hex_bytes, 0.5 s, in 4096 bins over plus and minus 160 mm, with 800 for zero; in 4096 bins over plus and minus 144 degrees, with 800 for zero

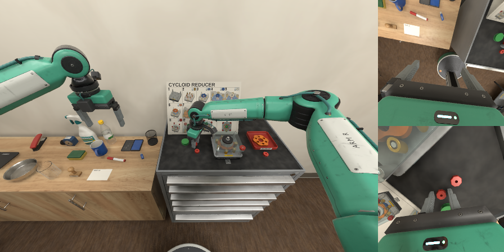R 35 515 464, -1 100 -1, -45 -1 -89, 34. L -310 294 365, 0 100 0, 100 0 1, 110. Base. Camera 531, 0 65 76, 100 0 0

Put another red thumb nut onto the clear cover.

8217E673A804801772E3E800800800800800800000800800800
